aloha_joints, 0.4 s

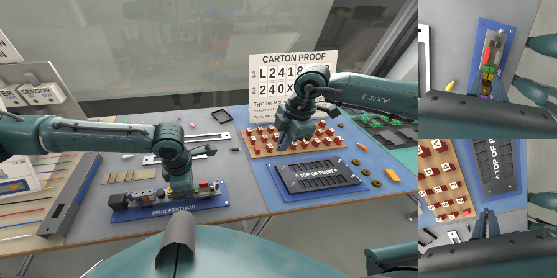R joints 92 63 -94 112 -90 88 -41, 419 -285 932, 0 -1 -100, -100 0 0, 7. L joints 86 23 -102 113 81 -73 2, 353 12 859, 0 -12 -99, -100 -1 0, 21. Torso joints 374. Base. Head -8 45. Camera 110 -11 1304, 70 -10 -71, -14 -99 0
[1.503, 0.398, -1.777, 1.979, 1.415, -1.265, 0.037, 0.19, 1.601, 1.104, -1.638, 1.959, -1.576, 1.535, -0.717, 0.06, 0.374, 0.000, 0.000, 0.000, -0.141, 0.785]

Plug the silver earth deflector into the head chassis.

[1.506, 0.393, -1.777, 1.977, 1.417, -1.273, 0.040, 0.28, 1.600, 1.104, -1.639, 1.960, -1.577, 1.534, -0.716, 0.00, 0.374, 0.000, 0.000, 0.000, -0.140, 0.785]
